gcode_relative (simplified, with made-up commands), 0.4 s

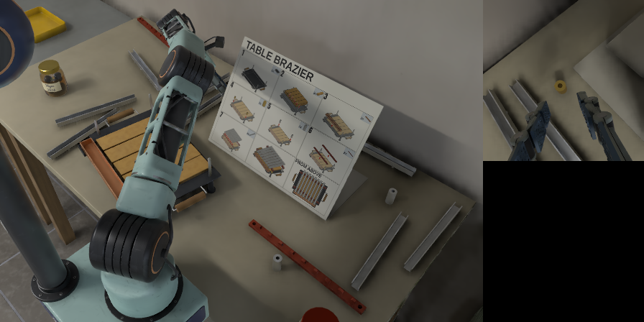R 643 394 84, 43 -23 -87, -45 -89 1, 45. Base. Camera -159 -428 963, 51 47 -72, 68 -73 1

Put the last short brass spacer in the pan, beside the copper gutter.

G91 G1 X17.4 Y-4.1 Z-19.0 A0.0 B-0.2 C0.3 S45.2
